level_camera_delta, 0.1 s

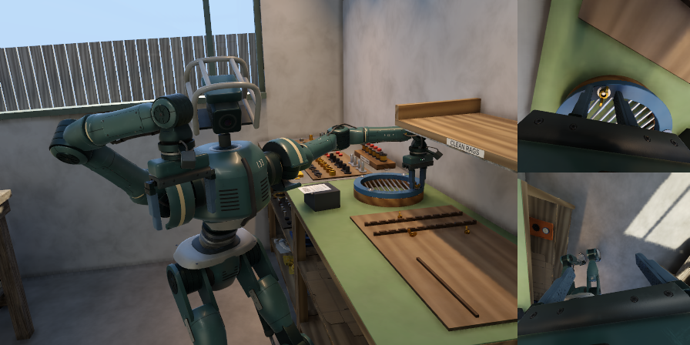R -168 308 779, 0 100 0, -80 0 -60, 110. L 589 549 1559, 1 100 0, -93 1 -36, 38. Base. Camera 623, -2 28 96, 100 7 0

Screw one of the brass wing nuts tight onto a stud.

L500500500499441500508 B500500500
